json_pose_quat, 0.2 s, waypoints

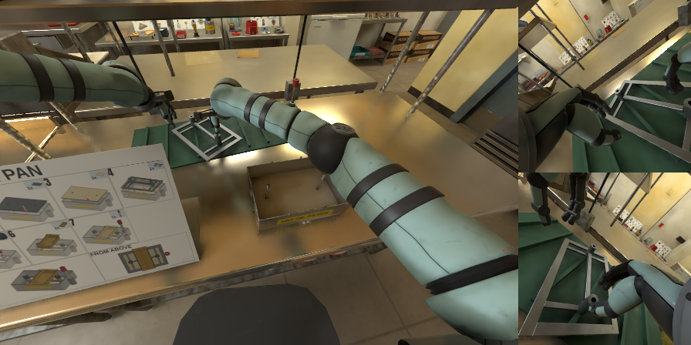R 661 115 978, 2 18 -98, 96 26 7, 32, tips 12 17 105, 20 62 105, 6 62 105. L 657 250 1022, 8 -16 -98, -97 -23 -4, 32, tips 13 -17 104, 20 -62 105, 5 -62 105. Base. Camera 140 -4 1365, 63 -5 -78, -7 -100 1
{"right": {"position": [0.661, 0.115, 0.978], "rotation": [0.048, -0.604, -0.792, -0.079], "gripper": 0.032, "thumb": [0.012, 0.017, 0.105], "index": [0.020, 0.062, 0.105], "middle": [0.006, 0.062, 0.105]}, "left": {"position": [0.657, 0.250, 1.022], "rotation": [0.040, 0.781, -0.618, 0.081], "gripper": 0.032, "thumb": [0.013, -0.017, 0.104], "index": [0.020, -0.062, 0.105], "middle": [0.005, -0.062, 0.105]}, "base": [0.000, 0.000, 0.000]}

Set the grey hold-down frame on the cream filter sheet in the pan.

{"right": {"position": [0.662, 0.115, 0.964], "rotation": [0.049, -0.603, -0.792, -0.083], "thumb": [0.012, 0.016, 0.105]}}
